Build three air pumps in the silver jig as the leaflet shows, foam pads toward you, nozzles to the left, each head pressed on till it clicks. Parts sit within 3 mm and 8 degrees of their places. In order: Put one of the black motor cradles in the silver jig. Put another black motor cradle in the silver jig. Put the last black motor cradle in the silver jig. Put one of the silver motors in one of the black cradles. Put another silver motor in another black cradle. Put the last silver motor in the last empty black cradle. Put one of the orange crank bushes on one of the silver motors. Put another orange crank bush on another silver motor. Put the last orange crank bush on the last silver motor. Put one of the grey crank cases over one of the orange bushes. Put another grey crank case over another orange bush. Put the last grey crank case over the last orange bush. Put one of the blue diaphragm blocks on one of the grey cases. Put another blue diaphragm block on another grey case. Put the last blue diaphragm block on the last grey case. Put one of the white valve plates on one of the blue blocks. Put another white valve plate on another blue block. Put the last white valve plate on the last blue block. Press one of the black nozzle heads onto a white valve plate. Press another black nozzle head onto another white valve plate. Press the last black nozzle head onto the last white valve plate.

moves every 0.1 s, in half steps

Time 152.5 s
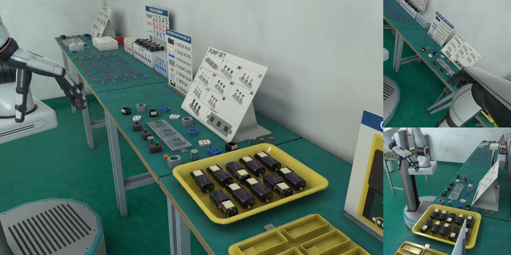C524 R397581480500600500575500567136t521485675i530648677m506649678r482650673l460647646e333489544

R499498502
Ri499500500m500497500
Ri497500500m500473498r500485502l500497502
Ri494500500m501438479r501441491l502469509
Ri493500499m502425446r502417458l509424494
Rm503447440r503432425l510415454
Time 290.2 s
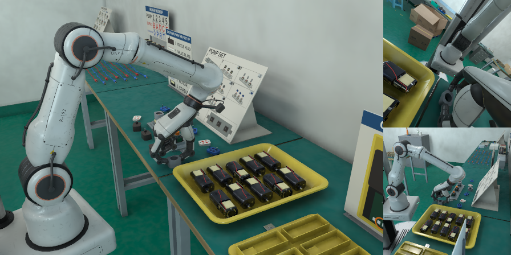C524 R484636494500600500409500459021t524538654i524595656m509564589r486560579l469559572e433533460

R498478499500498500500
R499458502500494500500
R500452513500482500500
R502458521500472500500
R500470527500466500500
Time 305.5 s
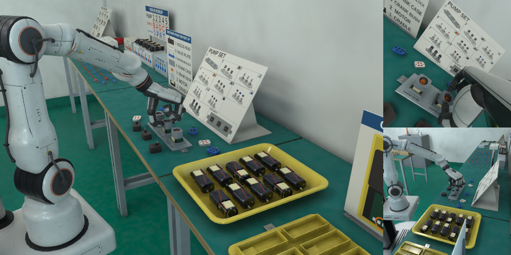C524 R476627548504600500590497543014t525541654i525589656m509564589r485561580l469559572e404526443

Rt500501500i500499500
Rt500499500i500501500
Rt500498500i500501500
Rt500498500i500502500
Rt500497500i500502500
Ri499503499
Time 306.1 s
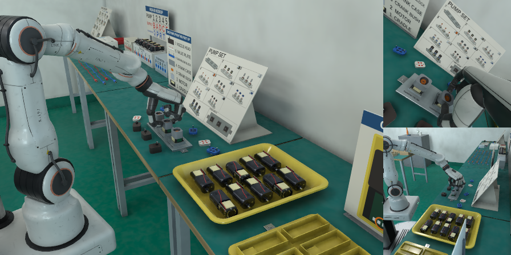C524 R476627548504600500590497543018t525538654i525592657m509564589r485561580l469559572e404526443

R501498498t499499500m500499504r500499502l500499502
Ri499502500m500498509r500499505l500499505
Rm500498510r500498505l501498504
Rm500500509r500498509l501498507
Rm500500507l501499505
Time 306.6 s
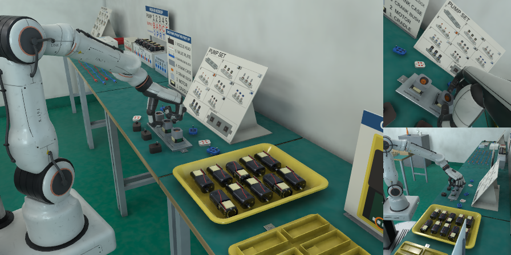C524 R476627548504600500590497543020t524537654i524595656m509562600r486558587l469557578e404526443

Rr500499507l500501504
Rr500500503l501500502
Rm500500501r500500502l501500502
R501488498l501499501
R502468499500502500500l500499501
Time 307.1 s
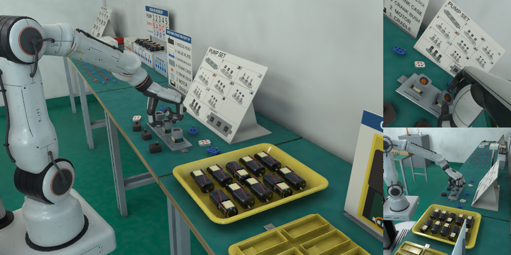C524 R476626548504600500590497543020t524537654i524595656m509561605r486557593l470557583e404526442

R513456500500508500500t500499500i500502500l500499501
R531456501499516502500
R550472500499524502500
R564490502501530504500l501500501
R568508501499532504500
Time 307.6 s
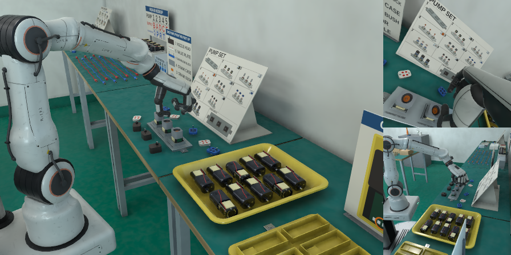C524 R486617548501600500597499526022t524536654i524597656m509561605r486557594l469556584e407526447

R569520499499534502500
R557524498500530500500
R542526498501524498500
R526524497501516498500
R511520497
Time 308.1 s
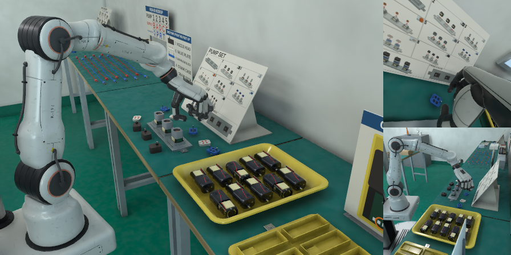C524 R500624548499600500600501501022t524536654i524597656m509561605r486557594l470556585e415529459

R502514499
R498510499
R499506498
R499500498
hold
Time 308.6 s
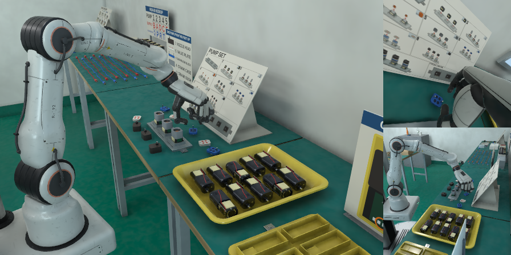C524 R500627548500600500600500501022t524536654i524597656m509561605r486557594l470556585e415529460

hold
hold
R500508508500502500500
R499520518
R499534516
R500538506
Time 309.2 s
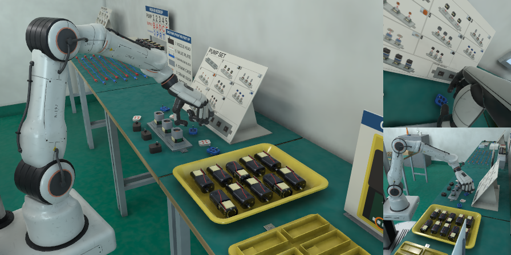C524 R500631551500600500600500500022t524536654i524597656m509561605r486557594l470556585e417530464

R500532500
R498520499
R499508498
hold
hold
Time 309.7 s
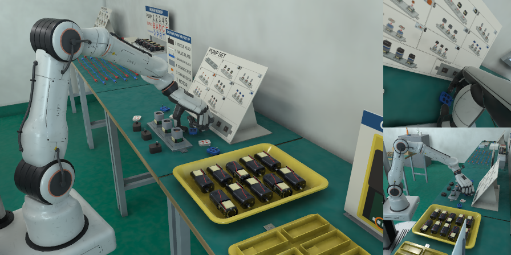C524 R500636552500600500600500500022t524536654i524597656m509561605r486557594l470556585e418531465

Rt500503500i500497500
Rt500505500i500495500
Rt500505500
Ri500495500
Ri500495500
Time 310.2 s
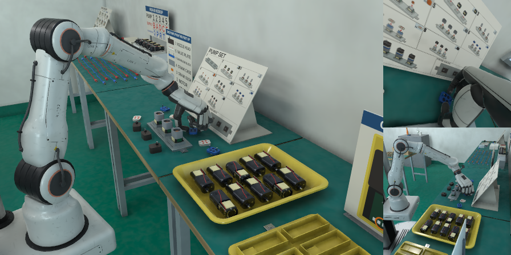C524 R500636552500600500600500500013t524542654i524591657m509561605r486557594l470556585e418531465

Rt500501500i501495500
Rt500502500i500499500
Rt500502499i500497498m500500499r500500499l500500499
Ri500497498m500500497r500500497l500500497
Rt501503499i501495499m500500496r500500496l501500496
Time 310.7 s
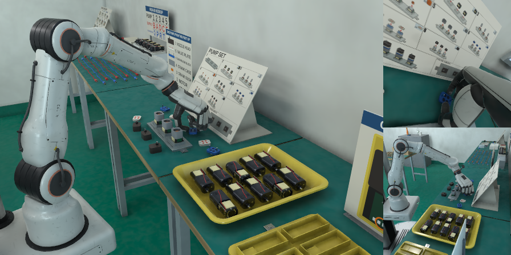C524 R500636552500600500600500500012t524542654i525589656m509561603r486557592l469556583e418531465

Rt501504499i501495499m500500496r500500496l501501497
Rt501505498m500500496r500501496l501501497
Rt501507498i501494498m500501496l500501497
R498498499i501493498m500501497r500501497
R498482499t501508497i501493497m500501497r500501497l500500498
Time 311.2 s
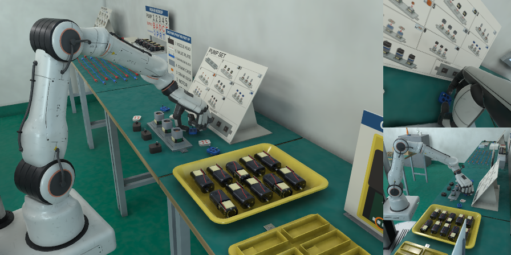C524 R500636552500600500600500500013t525542655i525588657m509562597r486558586l469557578e418531465

R498464501500498500500
R488444511500494500500t500509496i501492496m500500497r500501497l501501498
R475438522499488502500
R456440531501480502500t501510496i502490496m500500498r500501498l500501498
R440450533501476502500
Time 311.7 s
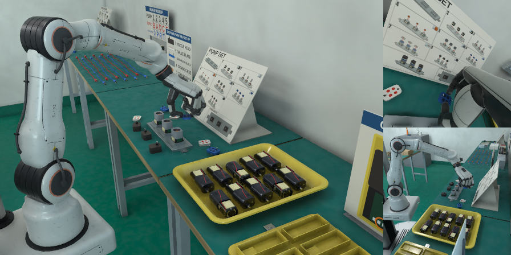C524 R492621558499600500599501512013t525542655i525588657m509563593r486560583l469558575e414529461

R428460533502472501500t501512495i502489495m500501498r499501498l500501498
R421470533502470501500
R420482533502472501500m500501497r499501498
R423490529504474501500
R434498525503476503500
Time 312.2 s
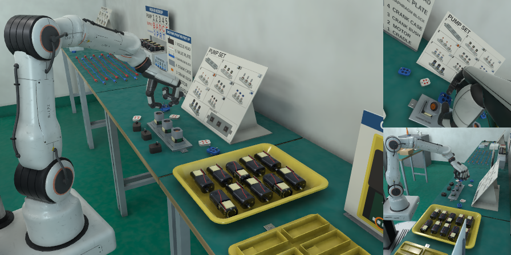C524 R471616567500600501593500537013t525542655i525588657m509564590r485560581l469559573e409527455

R454502516501482502500
R475510507
R493514502r500501498l500500499
R501512498
R501508496
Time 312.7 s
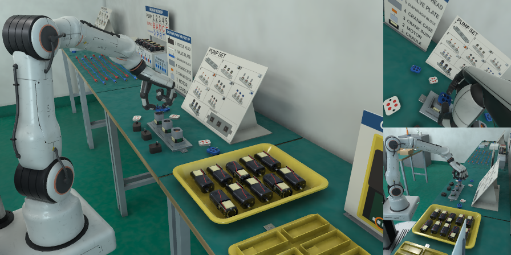C524 R467618569499600501591500542013t525542655i525588657m509564590r485561579l468559572e408527454

R501502496502500501500
R501500498
hold
hold
R499500496506498502500
R500502492509498505500
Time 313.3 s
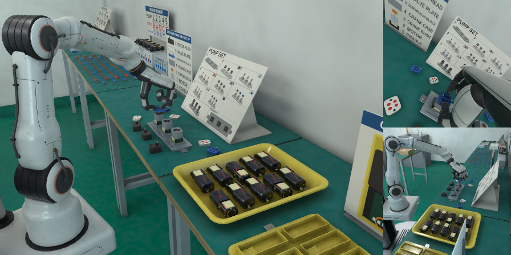C524 R466619569498600503590500543013t525542655i525588657m509564590r485561579l468559572e408527453

R500504492
R501506496
R501510498
R501512498
hold
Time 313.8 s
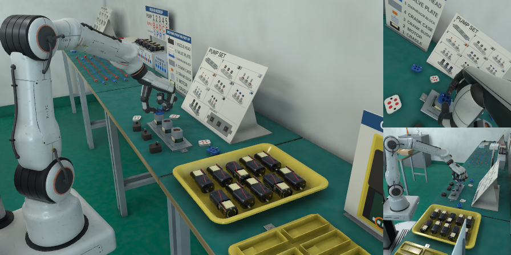C524 R467622568497600506590501543013t525542655i525588657m509564590r485561579l468559572e408527453

hold
R499500498
hold
Rt501510496i502491496
Rt500503499i500497499
Rt500499500i500501500
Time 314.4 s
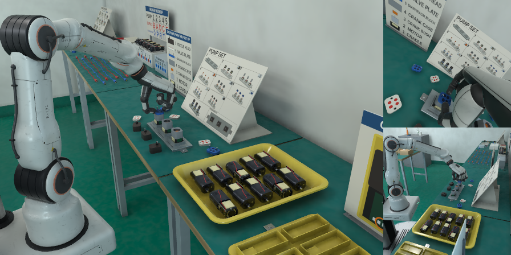C524 R466622568497600506590500543013t525542655i525588657m509564590r485561579l468559572e408527453

Rt500498500
Rt500497500i500503500
Rt500497500i500503500
Rt499496500i499506500m500499502r500499502l500499502
Rt500498500m500499508l500500504
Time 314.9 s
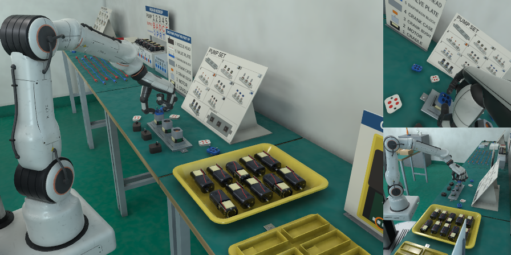C524 R466622568497600506590501543019t524538655i525593657m509564590r485561580l468559573e408527453

Rm500497510r500497508l501499505
Rt500501500m500499510r500498505l502497508
Rm500500507r501496506
Rm500501505r501498505l501500503
Rl501500503
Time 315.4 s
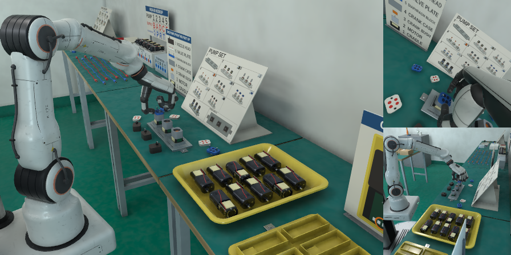C524 R466622568497600506590501543020t524538655i524596657m509562604r486556589l469556582e408527453

Rr500500503
Rr499501502
R501496498r499501502
R501478498
R501460502500498500500t500499500i500501500r500501501
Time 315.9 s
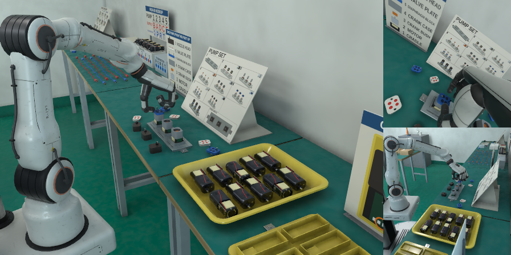C524 R467619568497600506590500543020t524538655i524596657m509562605r486557593l470556584e407527452

R502456521500496500500
R504466545498492499500
R505488568497486497500
R508508588497482497500
R509524596499482498500
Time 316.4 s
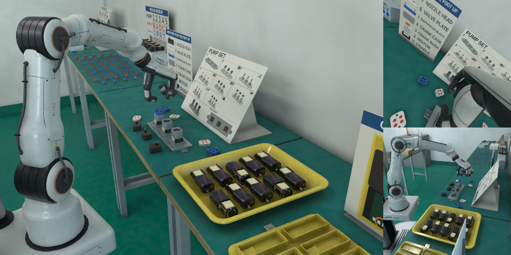C524 R468615585498600502585501553022t524537655i524597657m509562605r486557593l470556584e411529463

R511530597499482498500
R510532595499480498500
R510530588501480498500
R507524569503486497500
R505518545503492497500
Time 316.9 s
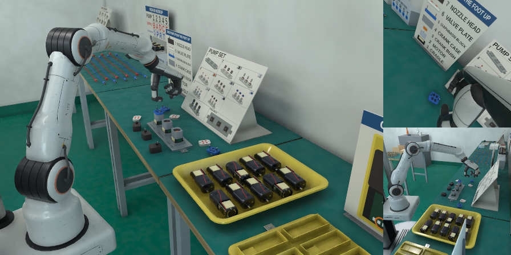C524 R470623608500600499575501566022t524537655i524597657m509562605r486557593l470556584e418539485

R502514523502494499500
R502514507
R501510498
R501506496
hold
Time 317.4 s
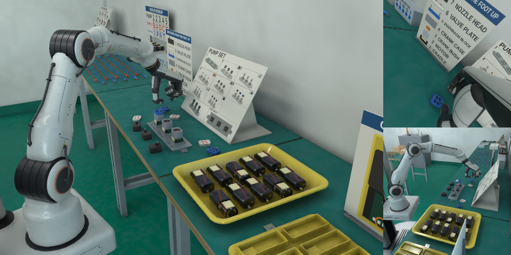C524 R470627610500600499574501567022t524537655i524597657m509562605r486557593l470556584e419541488

hold
hold
R493508504
R485520510
R487532509
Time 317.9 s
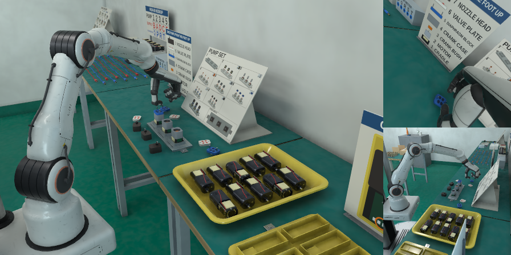C524 R468630612500600500574500567022t524537655i524597657m509562605r486557593l470556584e418542489

R493536502
R498530499502502501500
R499518498
R499508498
R501500498
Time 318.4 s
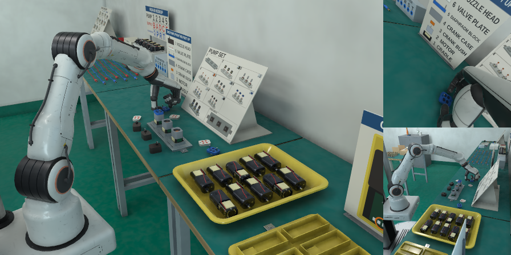C524 R468636612500600500574500567022t524537655i524597657m509562605r486557593l470556584e418543491

hold
Rt500504500i500496500
Rt500506500i500494500
hold
Ri501494500
Ri501494500
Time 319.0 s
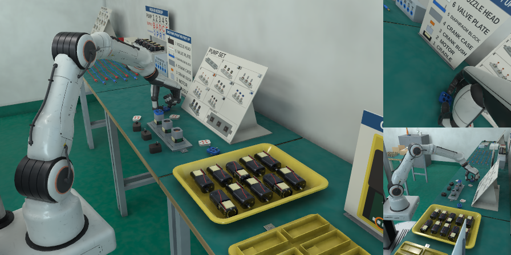C524 R468636612500600500574500567013t524542655i524591657m509562605r486557593l470556584e419543491

Rt500497499i500499499
Rt500501498i500497497m500500499r500500499l500500499
Ri500498498m500500497r500500497l500500497
Rt501505499i501495499m500500495r500500496
Ri501495499m500500495r500500496l500501496
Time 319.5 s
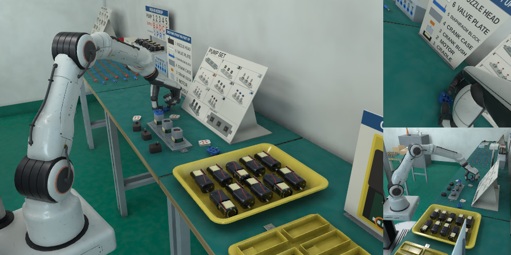C524 R468636612500600500574500567013t524541654i525588656m509562602r486557591l470556582e419543491

Ri501494498m500500496r500501496
Rt501507498i501493498m500500496l501501497
Ri501493497r500501497l501500498
R499496498t500508497i501492497m500500497r499501497l500500498
R500480494
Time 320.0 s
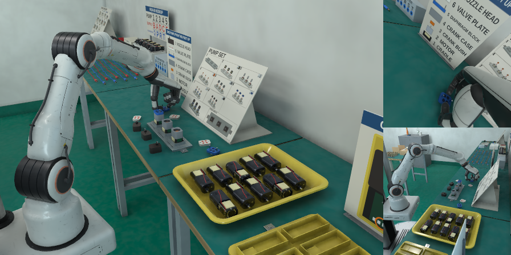C524 R468636612500600500574500567013t525541655i525588657m509562596r486558585l470557577e419543491

R503458488t501510496i502491496m500501498r500501498l500501498
R513440470500504500500m500501498r500502498l501501498
R521438448500508500500
R530444427499510502500t501511496i501489495m500500498r500501498l500501498
R534452414499512502500t501512496i501488495m500500497r500501498
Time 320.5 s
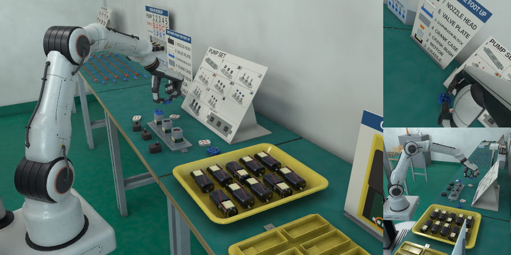C524 R472622602499600501578500563013t524541655i525588657m509563593r486560582l469559575e417537481

R533460410498514501500
R531466407498514501500t501513495m500501498r499501498l500500499
R531474403498514501500
R525482399498514501500
R516490396498514499500
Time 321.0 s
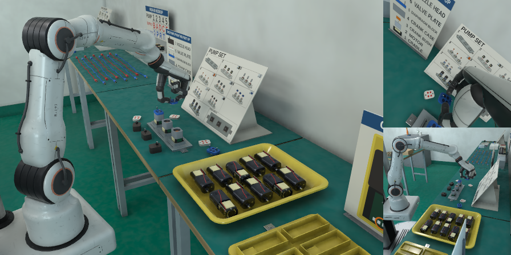C524 R481614577498600501585501552014t524541655i525587657m509564590r485561580l468559573e413529462

R507498398498514499500
R490504399498514499500
R478506404498512499500
R474506424498508499500
R480506446498506501500
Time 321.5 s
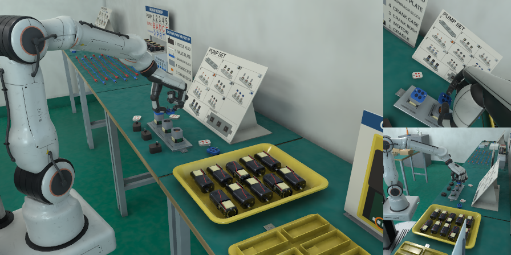C524 R478615552499600503591499542014t524541655i525587657m509564590r485561580l468559573e404526442

R489510474
R496514491
R499514498
R500508500
R500504500
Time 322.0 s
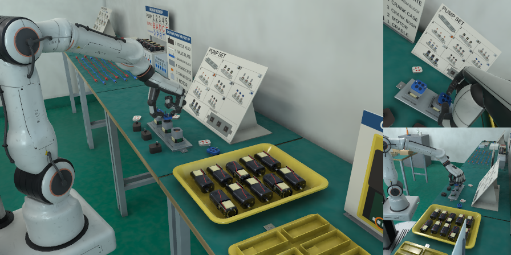C524 R477618548499600502591500541014t524541655i525587657m509564590r485561580l468559573e403526441

hold
hold
hold
R499500498
R498502499
R498504499
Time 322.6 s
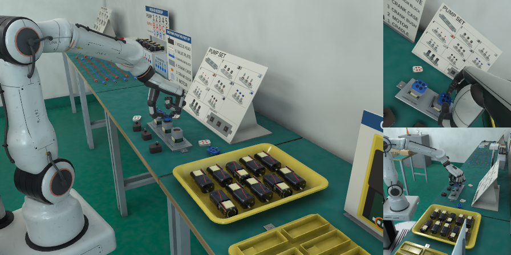C524 R476619548499600501591501541014t524541655i525587657m509564590r485561580l468559573e403526441

R501506498
R501510498
R499512498
R499508498
hold
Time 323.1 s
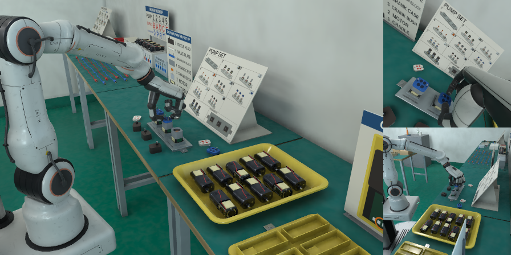C524 R476621548499600501591501541014t524541655i525587657m509564590r485561580l468559573e404526442

hold
Rt501511496i502490495m500500499l500500499
Rt500504499i501496499l501500500
Rt500499500i500501500m500500501l500500501
Rm500500501l500500501
Rt500498500i499503500
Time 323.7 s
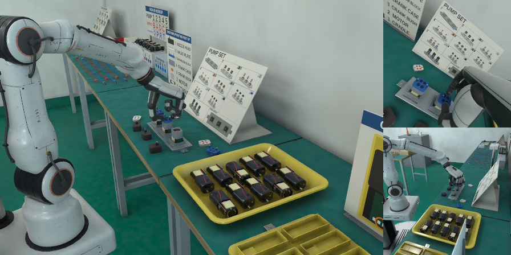C524 R476621548499600501591501541015t524540655i525588657m509564590r485561580l468559573e404526442

Rt500496500i499505500m500499501r500499501l501499501
Rt499495500i499507500m500499507r501497504l502498504
Rt500498499i500505499m500499508r500499504l501499503
Rm500500509r500498509l501498507
Rt500501500m499499508
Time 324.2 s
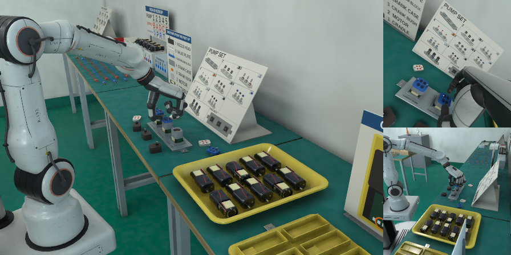C524 R476621548499600501591501541022t524536654i524596656m509563600r486558588l469556580e404526442

Rt500501500m499499506r500501505l500501504
Rm500499504r500500503l501500502
Rl501500502
Rm500500501r500499502
Rr500499502l501499502
R501496498
R501480498
